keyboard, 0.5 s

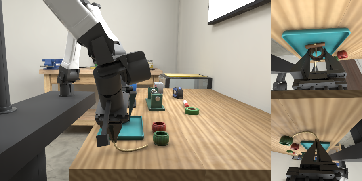R -54 214 525, 7 83 56, -99 1 11, 3. L -45 220 737, 7 84 -54, 100 -3 9, 45. Camera 242, 0 16 99, 100 -1 0

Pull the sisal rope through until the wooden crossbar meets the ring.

R> s1 z21 L> x4
